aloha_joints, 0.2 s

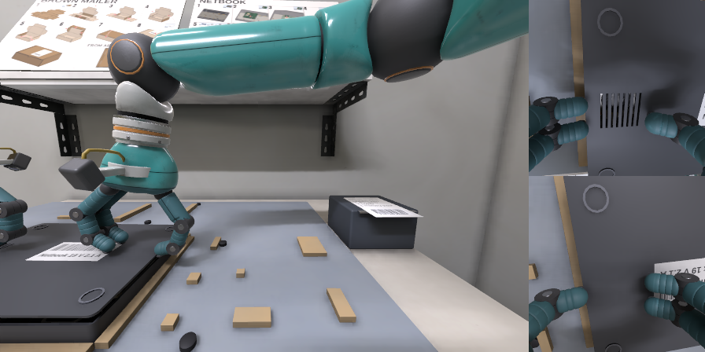R joints 119 17 -81 84 92 -75 3, 417 176 841, 0 15 -99, 1 99 15, 47, tips 0 -34 132, 12 31 130, -12 31 130. L joints 63 106 -47 115 -74 70 -61, 413 389 846, 0 -14 -99, 1 -99 14, 47, tips 0 32 130, 12 -32 131, -12 -32 131. Torso joints 392. Base. Head 0 8. Camera 189 0 977, 99 0 -14, 0 -100 0
[1.093, 1.844, -0.815, 2.013, -1.294, 1.227, -1.057, 0.37, 0.000, 0.032, 0.130, 0.012, -0.032, 0.131, -0.012, -0.032, 0.131, 2.074, 0.292, -1.418, 1.462, 1.614, -1.307, 0.046, 0.38, 0.000, -0.034, 0.132, 0.012, 0.031, 0.130, -0.012, 0.031, 0.130, 0.392, 0.000, 0.000, 0.000, -0.002, 0.138]

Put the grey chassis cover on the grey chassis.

[1.091, 1.834, -0.815, 2.009, -1.286, 1.220, -1.066, 0.25, 0.000, 0.033, 0.130, 0.012, -0.024, 0.129, -0.012, -0.023, 0.128, 2.076, 0.284, -1.415, 1.455, 1.614, -1.301, 0.045, 0.26, 0.000, -0.022, 0.128, 0.012, 0.031, 0.131, -0.012, 0.031, 0.131, 0.392, 0.000, 0.000, 0.000, -0.001, 0.139]
